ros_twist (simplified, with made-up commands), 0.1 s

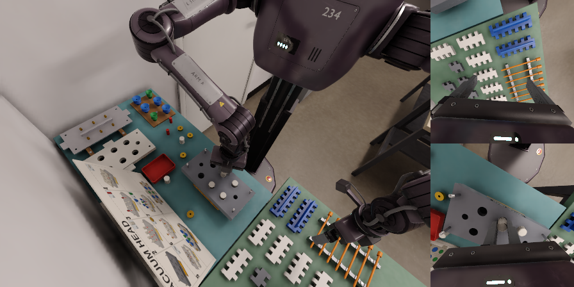R 377 -29 100, 0 0 -100, -34 94 0, 20. L 401 331 182, 0 0 -100, -82 58 0, 110. Base. Camera 690 57 740, -51 -23 -83, -53 84 9

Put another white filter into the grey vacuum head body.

right_twist: {linear: {x: 0.001, y: 0.004, z: -0.026}, angular: {x: 0.00, y: 0.00, z: 0.00}}
right_gripper: {position: 0.000}
left_twist: {linear: {x: 0.000, y: 0.000, z: 0.000}, angular: {x: 0.00, y: 0.00, z: 0.00}}
left_gripper: {position: 0.110}
cmd_vel: {linear: {x: 0.000, y: 0.000}, angular: {z: 0.00}}
